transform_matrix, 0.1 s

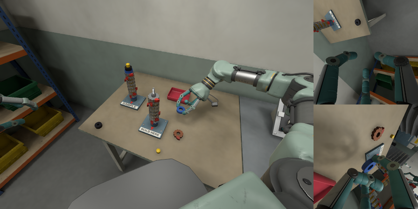R 453 -323 79, -3 69 -72, -4 72 70, 41, tips 0 28 102, 26 12 151, -26 12 151. L 525 270 236, 44 -30 -85, -70 48 -53, 49, tips 0 33 146, 28 -16 147, -28 -16 146. Base. Head -22 45. Camera 100 -31 550, 65 -27 -71, -38 -93 0
right matrix: -0.999 -0.042 -0.035 0.453 -0.055 0.717 0.695 -0.323 -0.004 0.695 -0.719 0.079; gripper: 0.041; thumb: 0.000 0.028 0.102; index: 0.026 0.012 0.151; middle: -0.026 0.012 0.151
left matrix: -0.563 -0.702 0.435 0.525 -0.826 0.477 -0.300 0.270 0.003 -0.529 -0.849 0.236; gripper: 0.049; thumb: 0.000 0.033 0.146; index: 0.028 -0.016 0.147; middle: -0.028 -0.016 0.146
base: 0.000 0.000 0.000
head: -0.389 0.788

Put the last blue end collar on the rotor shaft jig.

right matrix: -1.000 -0.017 -0.024 0.453 -0.029 0.716 0.698 -0.303 0.005 0.698 -0.716 0.138; gripper: 0.027; thumb: 0.000 0.028 0.101; index: 0.016 0.009 0.149; middle: -0.017 0.011 0.149
left matrix: -0.599 -0.731 0.327 0.537 -0.801 0.547 -0.244 0.226 -0.001 -0.408 -0.913 0.192; thumb: 0.000 0.033 0.147; middle: -0.029 -0.016 0.146
base: 0.000 0.000 0.001
head: -0.386 0.788
